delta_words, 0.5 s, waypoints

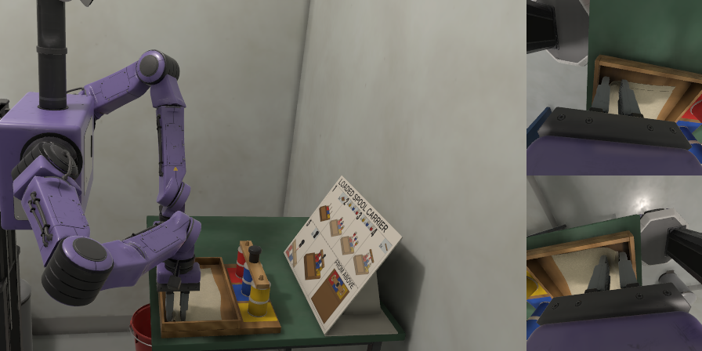R -127 730 1087, 0 100 0, -98 0 -21, 20. L -176 730 1310, 1 100 1, 98 -1 22, 20. Base. Camera 1569, 3 32 95, 99 -10 0

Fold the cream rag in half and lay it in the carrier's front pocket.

R up 72 away 1 tipaway 0 open 38 L up 72 tipleft 1 open 39 B500500500
